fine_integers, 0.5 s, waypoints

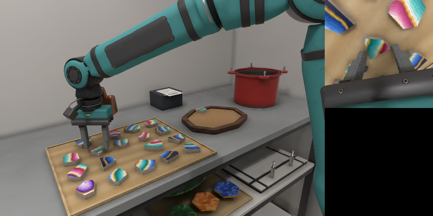R 640 337 32, 0 0 -100, 69 72 0, 52. Camera 23 556 359, 74 -58 -33, -63 -78 -4
63978,33658,3241,11750,29112,-70,5167

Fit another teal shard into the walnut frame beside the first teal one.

63933,33697,2639,11750,29110,-73,1167
